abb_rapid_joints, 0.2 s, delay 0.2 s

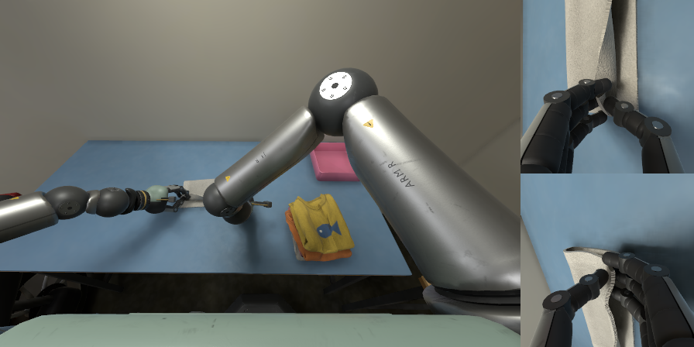R joints 106 -14 -124 108 -71 -30 34, 502 61 37, 64 -1 -77, -77 1 -64, 2, tips 0 -7 144, 23 4 145, 0 13 148, -23 5 145. L joints 96 86 -123 124 -24 -10 105, 501 302 36, 54 -40 -74, -79 4 -61, 0, tips 0 5 143, 23 -4 145, 0 -13 148, -23 -6 145. Torso joints 657. Base. Head 0 49. Camera 132 3 601, 66 0 -75, 0 -100 0
T_ROB_R: MoveAbsJ [105.9,-13.8,-123.8,107.6,-71.0,-30.2,34.0], vmax, fine, tool0;
T_ROB_R: g_MoveTo 2.4;
T_ROB_R: Set_thumb [0.0,-7.3,144.0];
T_ROB_R: Set_index [23.0,3.8,144.8];
T_ROB_R: Set_middle [0.0,12.8,148.0];
T_ROB_R: Set_ring [-23.0,4.7,145.4];
T_ROB_L: MoveAbsJ [95.6,85.7,-122.7,124.0,-23.7,-10.1,105.1], vmax, fine, tool0;
T_ROB_L: g_MoveTo 0.4;
T_ROB_L: Set_thumb [0.0,4.9,142.5];
T_ROB_L: Set_index [23.0,-4.2,144.5];
T_ROB_L: Set_middle [0.0,-13.2,148.4];
T_ROB_L: Set_ring [-23.0,-5.8,145.2];
Set_torso [657.4];
Set_base [0.0,0.0,0.0];
Set_head [0.1,48.7];

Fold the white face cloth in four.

T_ROB_R: MoveAbsJ [106.7,-13.9,-123.1,108.5,-72.1,-30.1,35.1], vmax, fine, tool0;
T_ROB_R: g_MoveTo 10.7;
T_ROB_R: Set_thumb [0.0,-17.8,144.6];
T_ROB_R: Set_index [23.0,14.1,146.4];
T_ROB_R: Set_middle [0.0,13.3,145.3];
T_ROB_R: Set_ring [-23.0,13.6,146.4];
T_ROB_L: MoveAbsJ [96.0,86.4,-122.2,124.6,-24.6,-10.1,105.4], vmax, fine, tool0;
T_ROB_L: g_MoveTo 13.3;
T_ROB_L: Set_thumb [0.0,19.0,145.5];
T_ROB_L: Set_index [23.0,-14.5,146.4];
T_ROB_L: Set_middle [0.0,-14.6,146.1];
T_ROB_L: Set_ring [-23.0,-14.7,146.4];
Set_base [-0.2,0.0,0.0];
Set_head [0.3,48.7];
